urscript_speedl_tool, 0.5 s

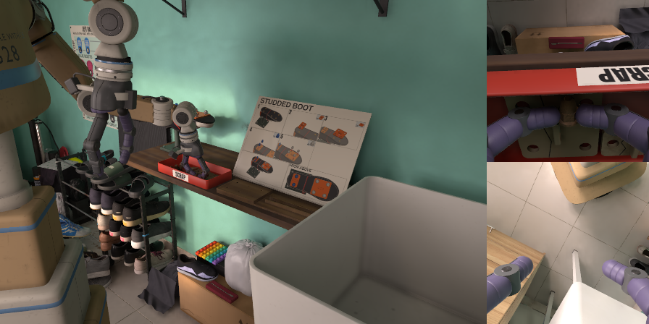R -233 236 632, -13 99 -3, 26 6 96, 60, tips 0 -39 146, 0 38 147. L -156 508 1200, 12 98 14, -76 0 65, 11, tips 0 14 130, 0 -14 131. Base. Camera 1269, 0 35 94, 100 0 0

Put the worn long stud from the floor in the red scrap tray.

speedl(in_tool([0.000, 0.000, 0.000, 0.00, 0.00, 0.00]), a=5) # right
rq_move(134) # right
set_thumb([0.000, 0.000, 0.000]) # right
set_index([0.000, 0.000, 0.000]) # right
speedl(in_tool([0.000, 0.000, 0.000, 0.00, 0.00, 0.00]), a=5) # left
rq_move(209) # left
set_thumb([0.000, 0.019, 0.003]) # left
set_index([0.000, -0.020, 0.004]) # left
set_base([0.000, 0.000, 0.000])
